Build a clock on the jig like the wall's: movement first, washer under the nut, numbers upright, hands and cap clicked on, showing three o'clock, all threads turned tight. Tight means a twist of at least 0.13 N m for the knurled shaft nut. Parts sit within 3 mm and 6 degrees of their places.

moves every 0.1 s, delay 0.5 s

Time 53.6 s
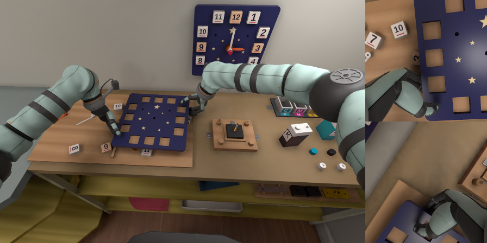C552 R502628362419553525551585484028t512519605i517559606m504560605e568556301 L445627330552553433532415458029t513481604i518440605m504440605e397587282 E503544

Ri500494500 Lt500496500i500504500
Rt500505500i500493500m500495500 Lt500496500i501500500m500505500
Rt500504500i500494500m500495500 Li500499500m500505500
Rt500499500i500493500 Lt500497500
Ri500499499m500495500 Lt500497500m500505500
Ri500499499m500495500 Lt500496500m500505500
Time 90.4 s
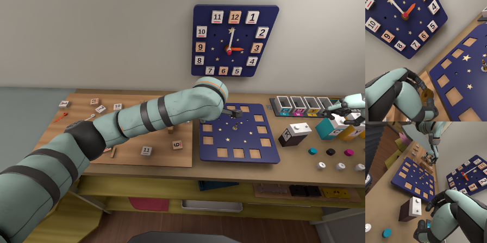C552 R608600322500600501411500546013t514522591i515557591m505537562e631536243 L514612337500600500505500400011t515477590i515445592m505462553e444587299 E503544

L498498499 B500458500
R494496499500499499500 B500472500
R491494499 Lt499495498 B500488500
hold
hold
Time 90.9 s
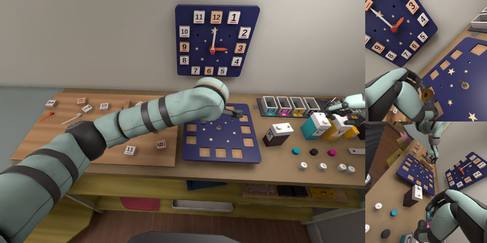C552 R609600322500600501411500546013t514522591i515557591m505537562e631536243 L515612336500600500505500400011t515477590i515445592m505462553e445587298 E503544

hold
hold
hold
hold
hold
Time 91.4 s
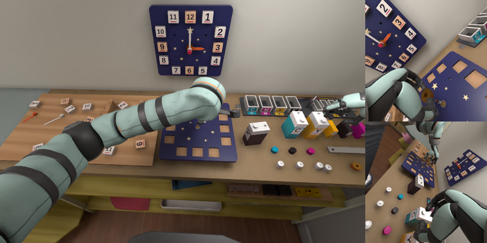C552 R607600322500600500411500545013t514522591i515557591m505537562e630536244 L513612337500600500505500400011t514477590i515445592m505462553e442587299 E503544

hold
L498503498
L499507498500500499500
L499509498
L499509498
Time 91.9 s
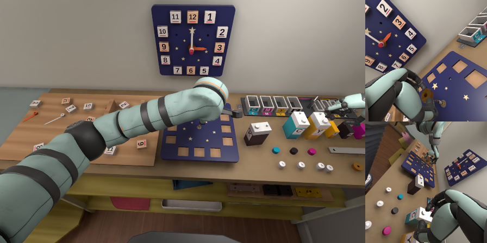C552 R608601322500600500411500545013t514522591i515557591m505537562e630536244 L514612337500600500505500400011t514477590i515445592m505462553e443587299 E503544

L498505499
hold
hold
hold
L501502498501500501500
